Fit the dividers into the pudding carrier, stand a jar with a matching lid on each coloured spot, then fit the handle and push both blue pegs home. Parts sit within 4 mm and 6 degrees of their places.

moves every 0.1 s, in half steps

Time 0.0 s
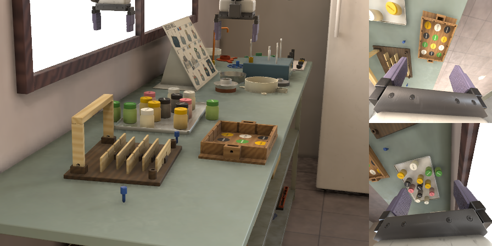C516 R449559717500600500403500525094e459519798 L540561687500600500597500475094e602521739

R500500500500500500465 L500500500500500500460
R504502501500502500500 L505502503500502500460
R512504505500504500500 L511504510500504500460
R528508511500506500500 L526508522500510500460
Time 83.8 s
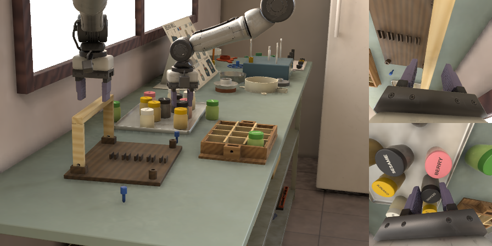C516 R502621737500600500599500517040e574539723 L445595640500600500402500518055e457508569

R500442500e523492500
R500430500
R501428496
R508444481500498500500
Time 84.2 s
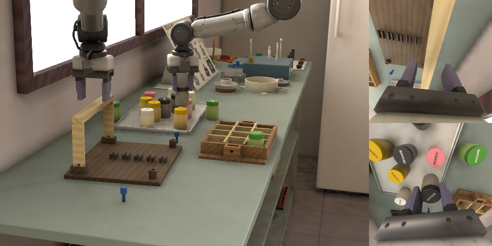C516 R502607737500600500599500517040e579537722 L445595640500600500402500518055e457508569

R517464462500494500500
R529486437499492498500
R536498418499490498500
R539504407498490501500
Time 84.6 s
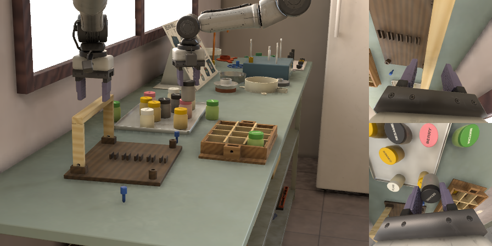C516 R508602725501600500597499523040e585533716 L445595640500600500402500518055e457508569

R541506406499488502500e536474466
R543506406500488500500e535474468
R543504404500488500500
R542504402500488500500
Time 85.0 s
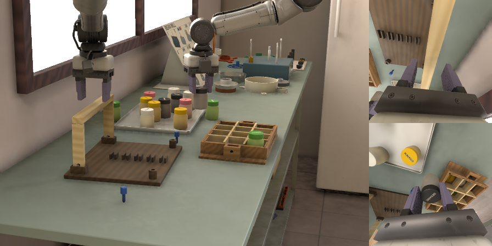C516 R516603707500600500595500530040e593527708 L445595640500600500402500518055e457508569

R542504402500488500500
R543504404498488501500
R543504404498488501500e517474469
R543506404500488500500e511476470
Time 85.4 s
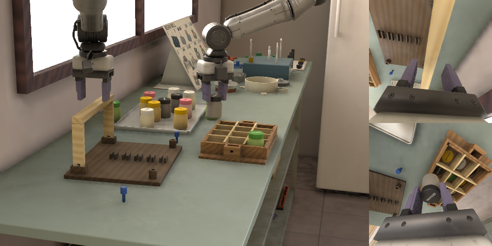C516 R526605684500600500592500539040e598521700 L445595640500600500402500518055e457508569

R541504404500488500500e506478467
R539504407499488498500e503480466
R541506411499490498500e500482469
R531510430500492500500
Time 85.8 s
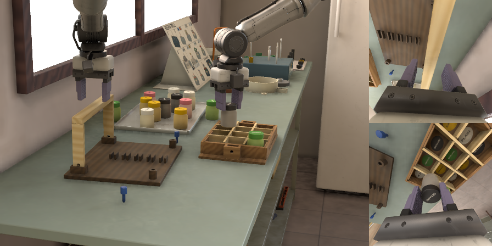C516 R535606664500600500588499547040e598517693 L445595640500600500402500518055e457508569

R524518450498494501500
R511522472
R504520491
R500512500500500500500
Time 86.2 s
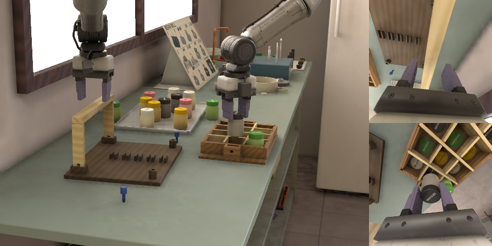C516 R539610656500600500587500549040e596517691 L445595640500600500402500518055e457508569

hold
hold
hold
R500508500
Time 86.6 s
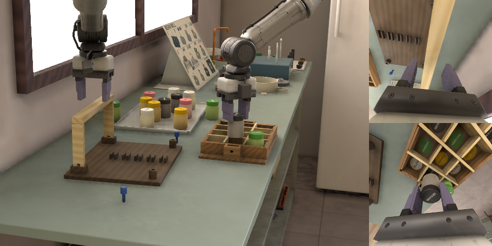C516 R539611656500600500587500550040e596517691 L445595640500600500402500518055e457508569

R500518500
R500530500
R498538501
R500536500
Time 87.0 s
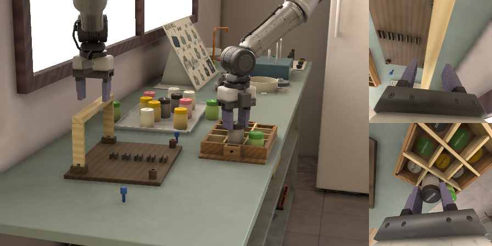C516 R539618657500600500587500549040e592519691 L445595640500600500402500518055e457508569

R500530500
R502522499
R500514500
R498506501
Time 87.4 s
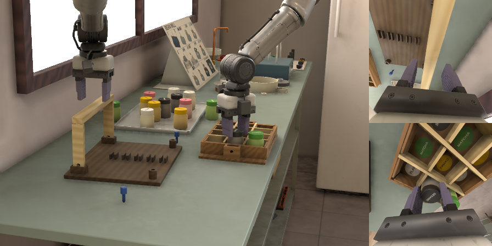C516 R539622657500600500587500550040e589522691 L445595640500600500402500518055e457508569

hold
hold
R502500499
R502500499500500500510
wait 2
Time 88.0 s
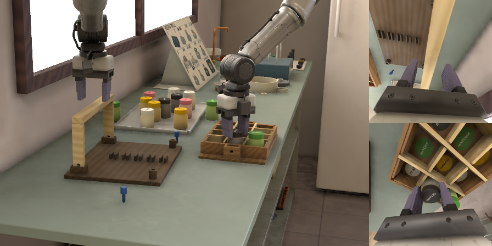C516 R539622657500600500587500549040e589522691 L445595640500600500402500518055e457508569

hold
hold
hold
R500498500
R500490500
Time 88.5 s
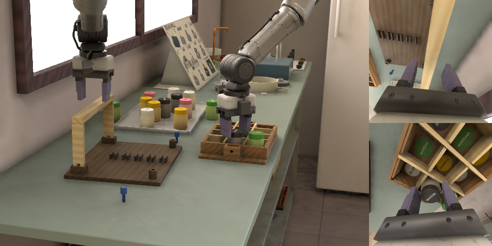C516 R539622657500600500587500549050e589522691 L445595640500600500402500518055e457508569

R498480501500500500509
R490466509
R480460520
R460472537e504506514
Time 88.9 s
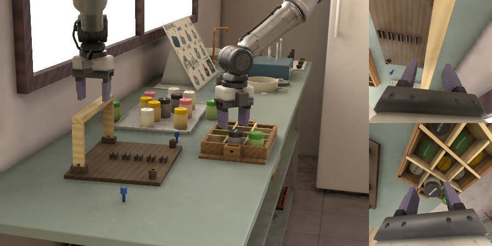C516 R537615658500600500587500549059e593519691 L445595640500600500402500518055e457508569

R440488555e483524523
R423496570
R422498572
R422496572
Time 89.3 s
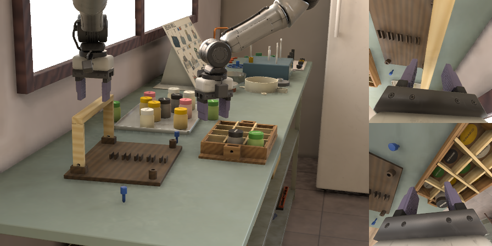C516 R522614672500600500587500549059e588525696 L445595640500600500402500518055e457508569

R420496575
R420496575e453534533
R420496575e448534537
R420496575e445532535
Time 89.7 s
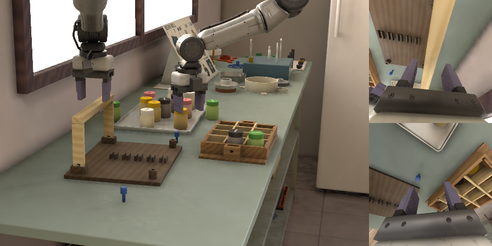C516 R505613688500600500587500550059e577532703 L445595640500600500402500518055e457508569

R420496573
R422498574
R422496574
R424496572
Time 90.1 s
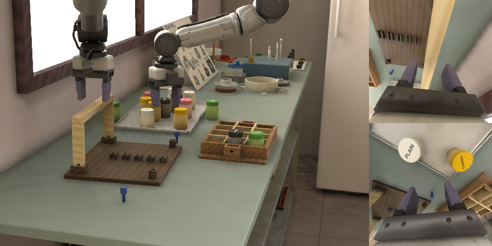C516 R488612703500600500587500549059e564538709 L445595640500600500402500518055e457508569

R429498566
R443504552
R462512537
R482520519
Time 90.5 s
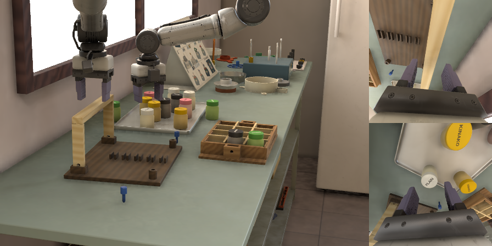C516 R475613715500600500587500549059e553541715 L445595640500600500402500518055e457508569

R493522506
R498514501
R500504500
hold
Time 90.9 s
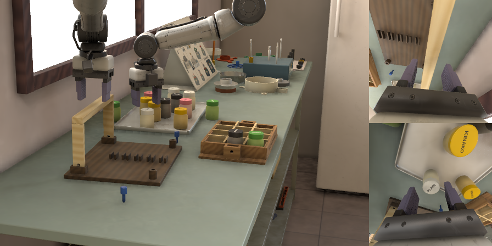C516 R474616716500600500587500549059e551541716 L445595640500600500402500518055e457508569

hold
hold
hold
R500506500
R500514500
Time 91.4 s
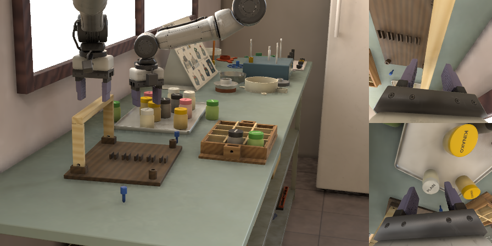C516 R474616716500600500587500549059e551541716 L445595640500600500402500518055e457508569

R499524498500498500500
R501530498
R502526499
R502518499
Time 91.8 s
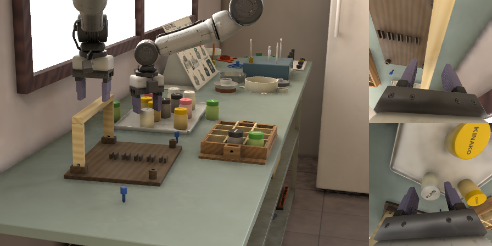C516 R475622715500600500586500550059e548541717 L445595640500600500402500518055e457508569

R500508500
hold
hold
R500500500500500500475
hold
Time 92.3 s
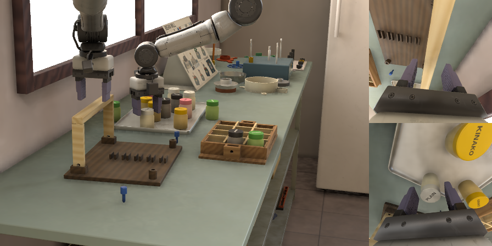C516 R475623715500600500586500550059e548541717 L445595640500600500402500518055e457508569

hold
hold
hold
hold
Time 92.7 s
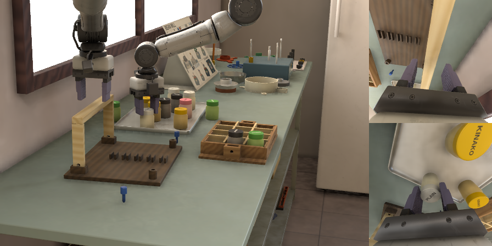C516 R475623715500600500586500550040e548541717 L445595640500600500402500518055e457508569

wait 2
R500494500500500500490
R500484500e507500504
R501470498e516500500
R506454492e525498491
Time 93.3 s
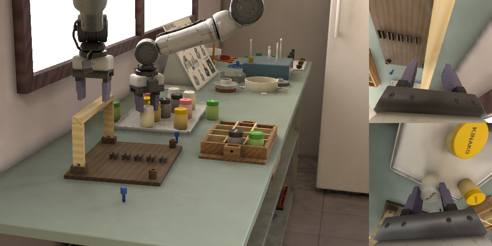C516 R475620715500600500586500550040e550541717 L445595640500600500402500518055e457508569

R521454476
R540468456
R558484437
R569490424
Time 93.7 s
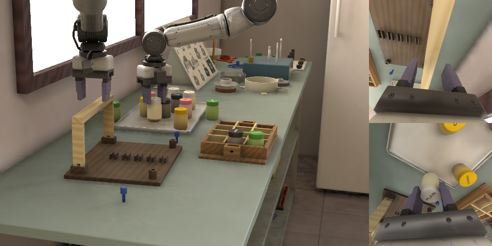C516 R482612707500600500586500550040e559539711 L445595640500600500402500518055e457508569

R572490419
R572490419e562476461
R574490418e559474466
R574490420
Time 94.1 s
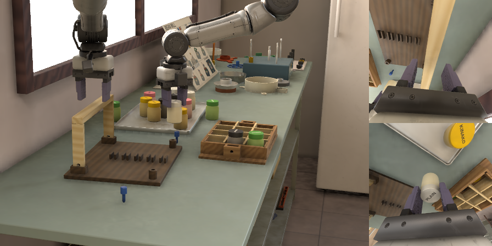C516 R498610690500600500586500550040e573534703 L445595640500600500402500518055e457508569

R574490418
R572490419
R570490421
R569490424e540466473
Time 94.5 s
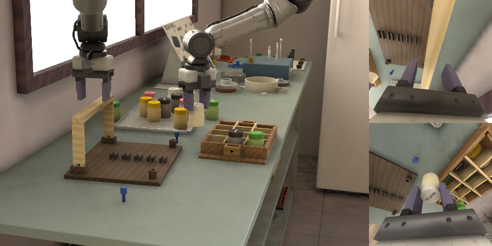C516 R512608675500600500586500550040e584526695 L445595640500600500402500518055e457508569

R560494430e531476486
R548502446e519492503
R533510467e507504513
R515518486e497508511
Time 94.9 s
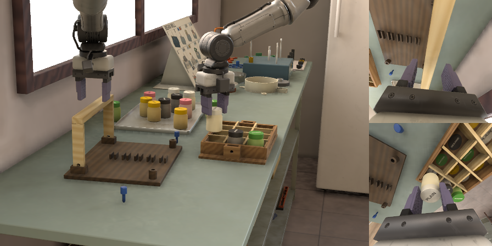C516 R525608661500600500586500550040e589523694 L445595640500600500402500518055e457508569

R503518495
hold
hold
hold
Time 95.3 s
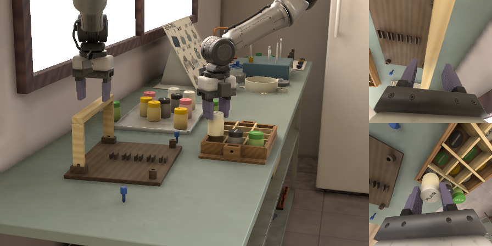C516 R525611660500600500586500550040e588524695 L445595640500600500402500518055e457508569

R500508500
R501516498
R501528498
R501538498
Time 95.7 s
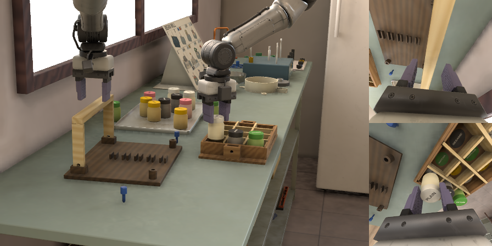C516 R526614660500600500586500550040e586525695 L445595640500600500402500518055e457508569

R500538500
R500530500
R501520502
R500514500
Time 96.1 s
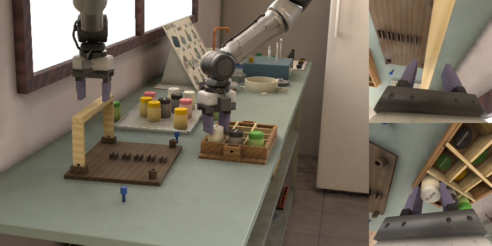C516 R526621660500600500586500550040e582527695 L445595640500600500402500518055e457508569

hold
hold
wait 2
R500500500500500500510
R500500500500500500507
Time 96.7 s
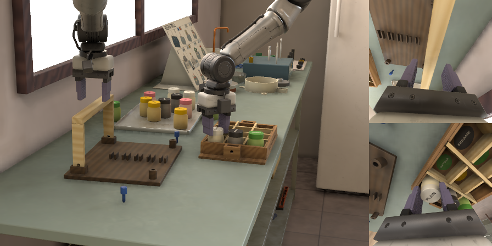C516 R526622660500600500586500550040e581527695 L445595640500600500402500518055e457508569

hold
hold
hold
hold
R500494500
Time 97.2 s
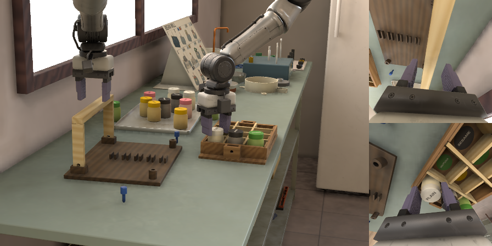C516 R526622660500600500586500550047e581527695 L445595640500600500402500518055e457508569

R500484500
R500472506500502500512
R500462516
R498466540502504499500e529496517
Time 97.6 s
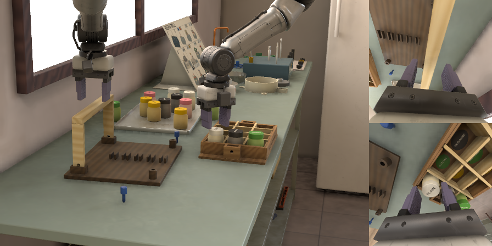C516 R525616661500600500587500549047e585526695 L445595640500600500402500518055e457508569

R493480566502508499500e525504533
R487492590500512500500
R486498603500514500500
R485500607500514500500
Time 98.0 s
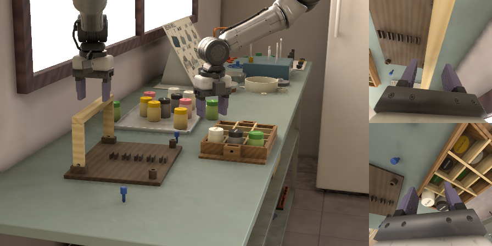C516 R523613679500600500591500542059e590527703 L445595640500600500402500518055e457508569

R485500607500512500500
R485498607501512502500e509514556
R487498609501514502500e507514556
R485498609500514500500e502512553
